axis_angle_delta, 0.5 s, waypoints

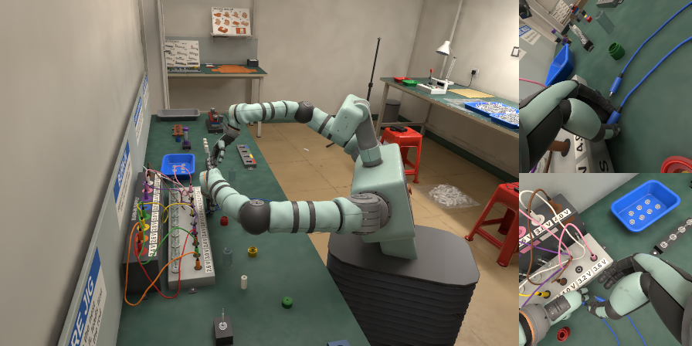R 695 8 176, -12 73 -67, 69 -42 -59, 31, tips 12 18 105, 20 61 105, 5 61 105. L 685 90 12, 1 0 -100, -55 84 0, 15, tips 13 -25 104, 20 -53 106, 5 -53 105. Base. Camera 207 1131 747, 24 -86 -45, -95 -30 5

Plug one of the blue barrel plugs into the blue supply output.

right position: 0.0 0.0 0.0; gripper: 3.0; thumb: 0.0 0.0 0.0; index: 0.0 -0.1 0.0; middle: 0.0 0.0 0.0
left position: 0.0 0.0 -0.1; rotation: 0.92 0.29 -0.28 0.1; gripper: 0.8; thumb: 0.0 -0.3 0.0; index: 0.0 0.5 0.0; middle: 0.0 0.8 0.0
base: 0.0 0.0 0.0
